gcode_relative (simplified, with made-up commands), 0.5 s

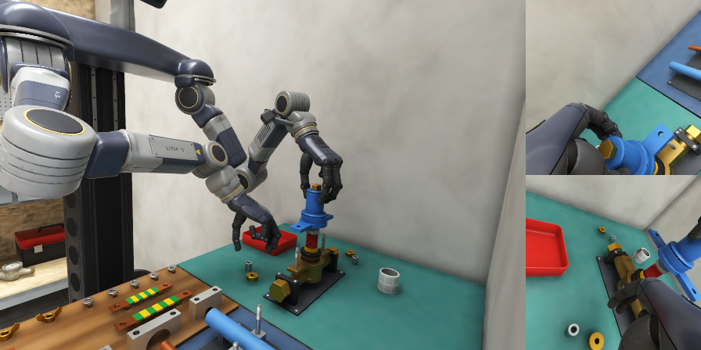R 414 87 74, 0 0 -100, 78 62 0, 59, tips 15 10 124, 24 83 126, 7 84 126, -10 40 66, -22 39 60. L 542 140 213, 0 0 -100, -94 33 0, 33, tips 15 -21 124, 24 -69 126, 6 -69 126, -10 -43 56, -22 -42 50. Base. Camera 757 -442 353, -52 84 -16, 84 53 5

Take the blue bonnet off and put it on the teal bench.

T1 G91 G1 X0.1 Y0.3 Z0.4 A0.0 B0.1 C-0.5 S58.8
T2 G91 G1 X-4.1 Y13.6 Z9.0 A0.0 B0.0 C0.0 S18.0
